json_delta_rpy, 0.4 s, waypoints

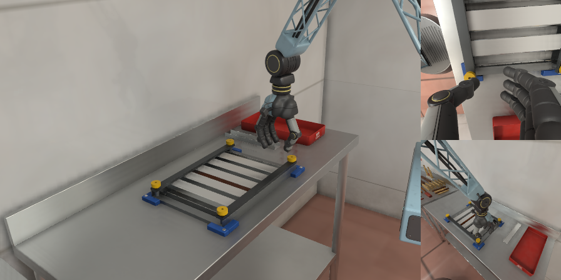R 584 -206 97, 3 -1 -100, 95 -31 3, 51, tips 0 -36 176, 30 34 178, 0 38 178, -30 34 178. Camera 168 1003 665, 45 -80 -40, -88 -47 -5

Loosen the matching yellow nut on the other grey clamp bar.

{"arm": {"position": {"x": 46.0, "y": -8.1, "z": -0.1}, "rotation": {"roll": -0.2, "pitch": -0.4, "yaw": -44.8}, "thumb": {"thumb_x": 0.0, "thumb_y": -1.3, "thumb_z": 0.0}, "index": {"index_x": 0.0, "index_y": 1.6, "index_z": 0.0}, "middle": {"middle_x": 0.0, "middle_y": -1.0, "middle_z": -0.2}, "ring": {"ring_x": 0.0, "ring_y": 0.5, "ring_z": 0.2}}}
